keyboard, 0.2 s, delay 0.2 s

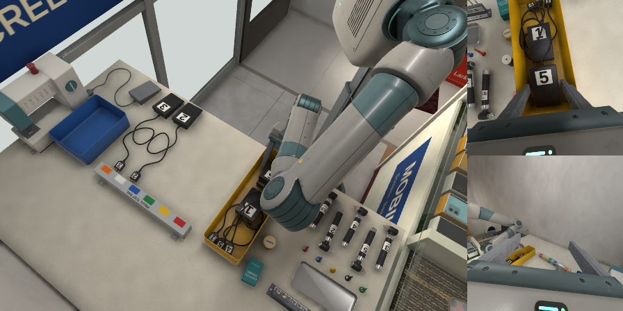R -198 439 809, 9 13 -99, -99 14 -7, 128. L 200 906 443, -20 92 -34, -83 2 56, 81. Camera 966, 5 87 48, 100 -6 0

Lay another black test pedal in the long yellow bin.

L> a10 r30 w5 i3 l6
